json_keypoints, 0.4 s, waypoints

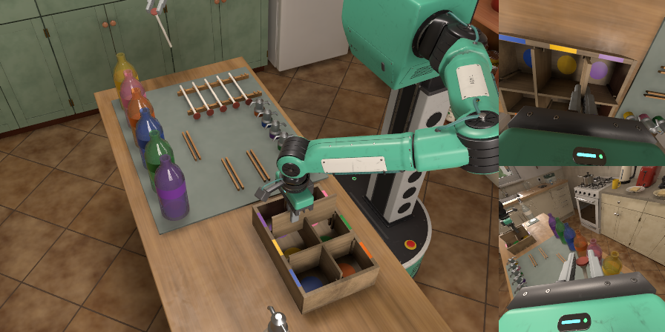R 678 -412 347, 57 70 -43, 78 -63 0, 24. L 581 345 119, -3 0 -100, -3 -100 0, 5. Base. Camera 979 984 1055, -28 -64 -71, -91 42 -2
{"right": {"points": [609.8, -496.3, 398.4, 661.2, -398.3, 347.0, 695.6, -426.3, 347.1]}, "left": {"points": [584.8, 345.4, 239.0, 580.8, 332.9, 119.0, 581.5, 358.0, 119.0]}, "base": [0.0, 0.0, 0.000]}

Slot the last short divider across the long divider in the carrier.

{"right": {"points": [609.7, -496.0, 398.8, 670.6, -405.7, 347.4, 686.1, -418.3, 347.4]}, "left": {"points": [583.2, 345.1, 234.8, 578.7, 335.0, 114.9, 579.3, 355.1, 114.9]}, "base": [0.1, 0.0, 0.000]}
